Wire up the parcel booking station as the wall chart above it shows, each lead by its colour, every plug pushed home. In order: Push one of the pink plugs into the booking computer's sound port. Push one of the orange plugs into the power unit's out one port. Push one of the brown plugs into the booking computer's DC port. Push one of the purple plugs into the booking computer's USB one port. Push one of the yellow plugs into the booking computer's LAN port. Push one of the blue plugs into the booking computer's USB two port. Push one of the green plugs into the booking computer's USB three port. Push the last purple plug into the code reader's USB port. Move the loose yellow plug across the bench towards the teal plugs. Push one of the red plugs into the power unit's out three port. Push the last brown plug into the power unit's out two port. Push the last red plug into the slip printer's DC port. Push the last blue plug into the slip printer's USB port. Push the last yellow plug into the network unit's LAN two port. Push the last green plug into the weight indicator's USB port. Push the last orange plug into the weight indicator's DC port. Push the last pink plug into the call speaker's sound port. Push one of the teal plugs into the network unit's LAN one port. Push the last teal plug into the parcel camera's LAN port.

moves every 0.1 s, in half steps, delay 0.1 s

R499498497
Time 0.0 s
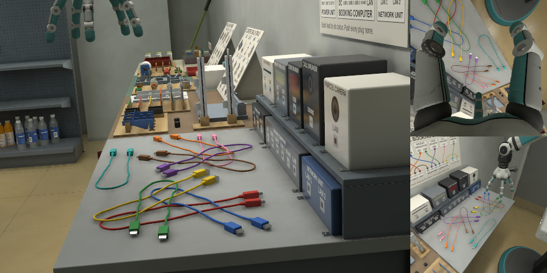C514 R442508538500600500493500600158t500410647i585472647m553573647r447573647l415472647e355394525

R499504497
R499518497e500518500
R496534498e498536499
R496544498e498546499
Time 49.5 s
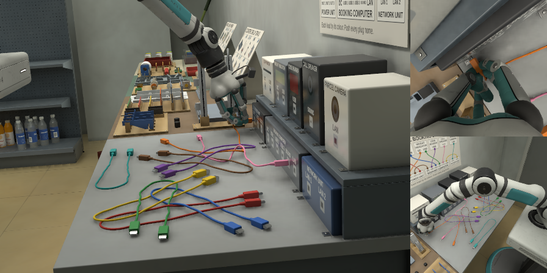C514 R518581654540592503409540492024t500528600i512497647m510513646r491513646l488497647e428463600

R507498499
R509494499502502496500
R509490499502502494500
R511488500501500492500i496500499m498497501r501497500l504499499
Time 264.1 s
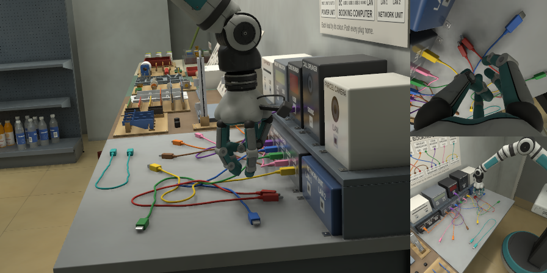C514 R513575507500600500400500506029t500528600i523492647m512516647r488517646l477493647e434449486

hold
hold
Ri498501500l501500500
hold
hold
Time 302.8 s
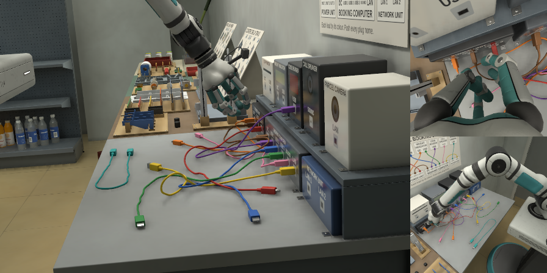C514 R516569635552585505422550463040t500528599i521492647m517522647r483523648l479492647e426446582

Rt500500501r501500499
Rm500501500
hold
R496490488493486497500
R494482472479466494500
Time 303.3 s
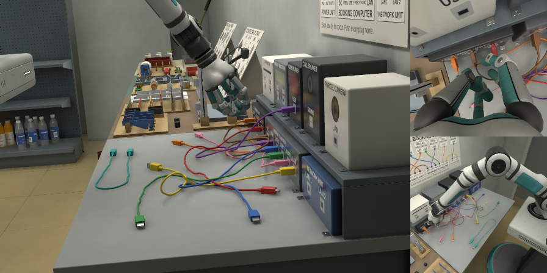C514 R516568635552585504422550462040t500528600i521492647m517523647r484523647l479493646e426445582

R493476454469448492500
R494476441461438491500
R496478436456434491500
R498478436456434491500
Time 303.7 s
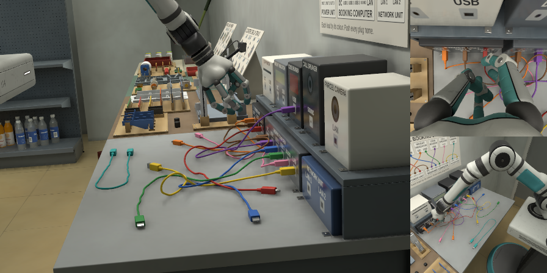C514 R515564625556583505448540424040t500528601i521493647m517523647r484523647l479493646e424438576

R498478436456434491500
R496478436456434491500
R497478434455434493500
R497478434455434493500
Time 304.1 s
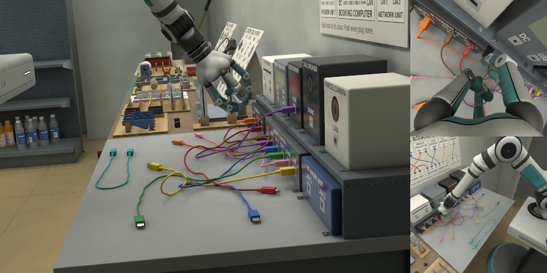C514 R515560612559581507495512401040t500528600i521493647m517523647r484523647l479493646e423431568

R497478434454434492500
R497478432454434492500
R497476432455434493500
R495476431455434493500
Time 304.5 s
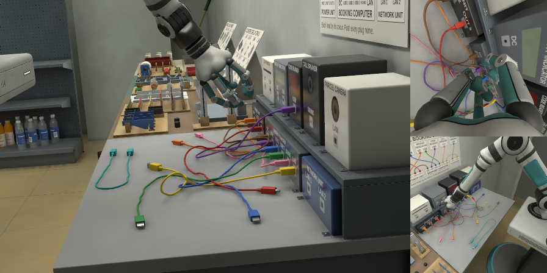C514 R515555598559580509543478412040t500528601i521493647m517523647r484523647l479493646e420425560

R495476431455432493500
R498478430457432495500
R497480432460436497500
R495482438467440497500
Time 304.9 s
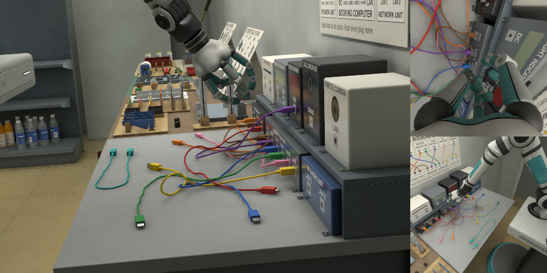C514 R515550584558581513576453454040t500528600i521493647m517523647r484523647l479493646e418420551

R495484442469444496500
R497486443472446495500
R497490445474448496500
R498492441474444494500
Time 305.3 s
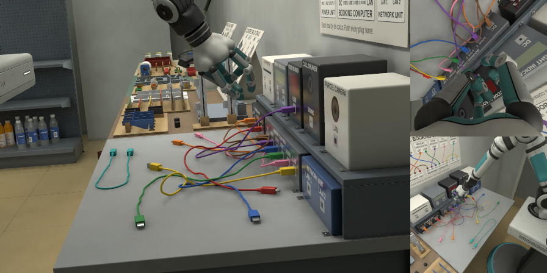C514 R514547572553583517584446500040t500528601i521493647m517523647r484523647l479493646e416418544

R497496434471438492500
R497496428465430490500
R497498428463430491500
R498500430464432494500
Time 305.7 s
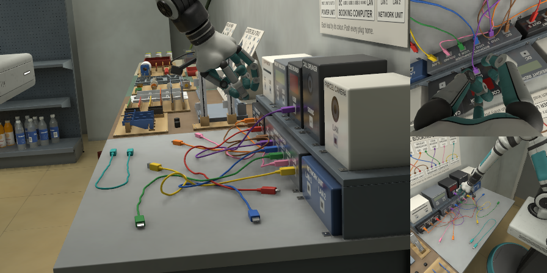C514 R514546559549584522569447549040t500528600i521493647m517523647r484523647l479493646e416417537

R498502430464432494500
R497508432465430496500
R499518439466430499500
R499530448467430502500
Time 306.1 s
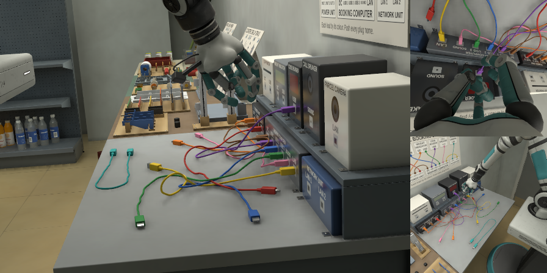C514 R514548545540589523531463588040t500528600i521493647m517523647r484523647l479493646e419419531

R499538454469430502500
R499542459471430503500
R501544461472430506500
R500544463471428508500
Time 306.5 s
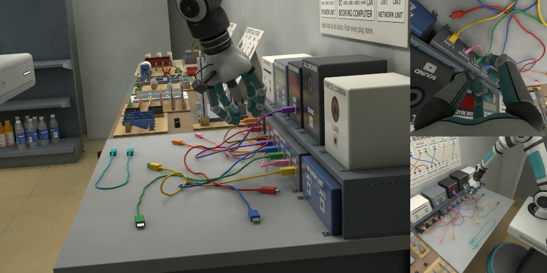C514 R514556535527594520482485597040t500528601i521493647m517523647r484523647l479493646e427425528

R500544463473428508500
R499544465475428509500
R499544465477428510500
R499544465476428512500
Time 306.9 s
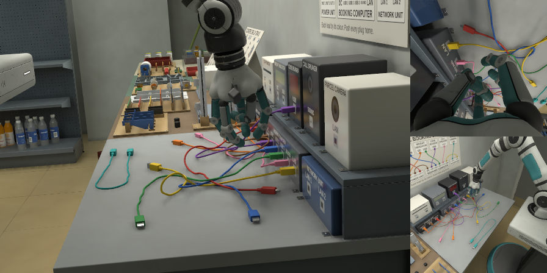C514 R514566527511599511434499575040t500528600i521493647m517523647r484523647l479493646e435434526

R499544465478430513500
R500532474483446510500
R499514487491474505500
hold
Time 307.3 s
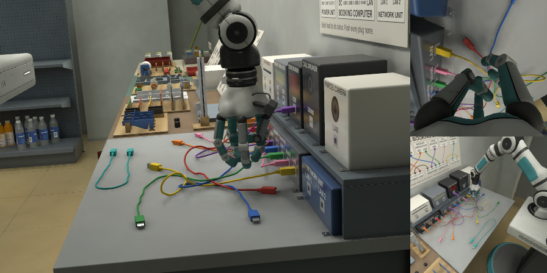C514 R514575521501600500408500540040t500528601i521493647m517523647r484523647l479493646e441440527

hold
hold
R498498499500500500500
hold
Rm496495500r504494500
